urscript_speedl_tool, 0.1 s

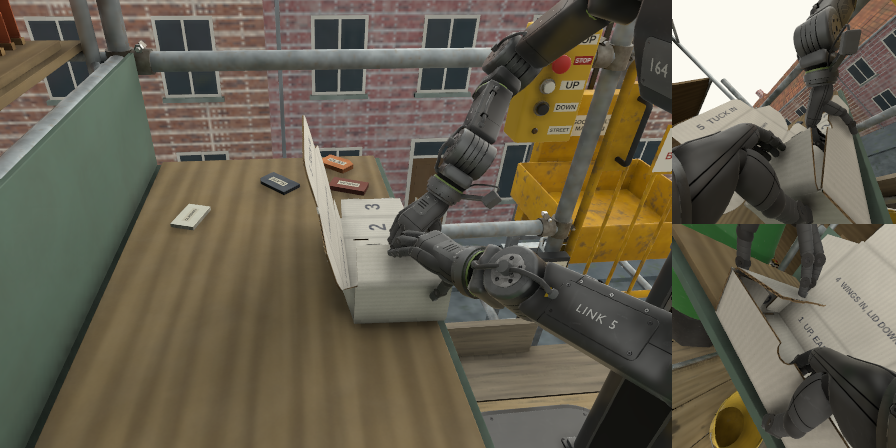R 154 526 687, 2 100 1, -90 2 -44, 45, tips 13 12 104, 17 74 105, 3 67 105, -11 64 102, -24 66 92. L 134 456 559, -27 87 41, 48 49 -73, 70, tips 12 2 104, 18 -81 106, 3 -81 105, -10 -82 102, -23 -81 90. Base. Camera 559, 1 56 83, 100 -1 0

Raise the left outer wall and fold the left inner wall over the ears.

speedl(in_tool([0.000, 0.000, 0.000, 0.00, 0.00, 0.00]), a=5) # right
rq_move(115) # right
set_thumb([0.000, 0.000, 0.000]) # right
set_index([0.000, 0.000, 0.000]) # right
set_middle([0.000, 0.000, 0.000]) # right
set_ring([0.000, 0.000, 0.000]) # right
set_little([0.000, 0.000, 0.000]) # right
speedl(in_tool([0.000, 0.000, 0.000, 0.00, 0.00, 0.00]), a=5) # left
rq_move(37) # left
set_thumb([0.000, 0.000, 0.000]) # left
set_index([0.000, 0.010, 0.002]) # left
set_middle([0.000, 0.000, 0.000]) # left
set_ring([0.000, 0.000, 0.000]) # left
set_little([0.000, 0.000, 0.000]) # left
set_base([0.000, 0.000, 0.00])
